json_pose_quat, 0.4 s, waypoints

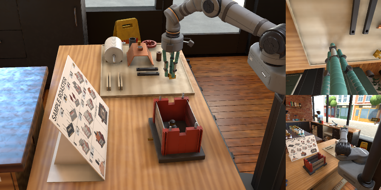R 438 -265 55, 0 1 -100, 63 -77 -1, 23. Base. Camera 742 1181 877, -10 -83 -54, -99 11 2
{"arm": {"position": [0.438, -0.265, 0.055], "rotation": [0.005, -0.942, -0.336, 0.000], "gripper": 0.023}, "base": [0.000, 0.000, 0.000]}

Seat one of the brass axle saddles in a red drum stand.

{"arm": {"position": [0.438, -0.266, 0.063], "rotation": [0.005, -0.942, -0.335, 0.000], "gripper": 0.015}}
